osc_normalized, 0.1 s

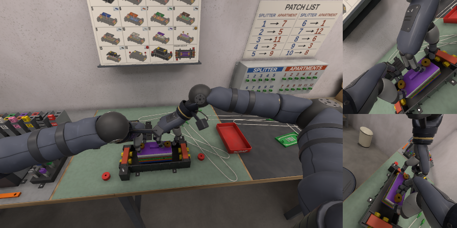R 460 -140 100, 0 0 -100, 24 97 0, 29, tips 15 25 124, 24 69 126, 6 69 125, -10 40 63, -21 39 58. L 486 -40 100, 0 0 -100, -92 40 0, 28, tips 15 -26 125, 24 -69 126, 7 -69 125, -9 -40 63, -21 -39 57. Base. Head -20 39. Camera 130 -30 522, 73 -27 -62, -35 -94 0

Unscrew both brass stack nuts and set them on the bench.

[0.000, 0.000, 0.000, -0.002, -0.001, -0.254, 0.40, 0.000, 0.000, 0.000, 0.000, 0.000, 0.000, 0.000, 0.000, 0.000, 0.000, 0.000, 0.000, 0.000, 0.000, 0.000, 0.000, 0.004, -0.001, 0.012, 0.001, -0.253, 0.41, 0.000, 0.000, 0.000, 0.000, 0.000, 0.000, 0.000, 0.000, 0.000, 0.000, 0.000, 0.000, 0.000, 0.000, 0.000, 0.000, 0.000, 0.000, 0.000, 0.000]
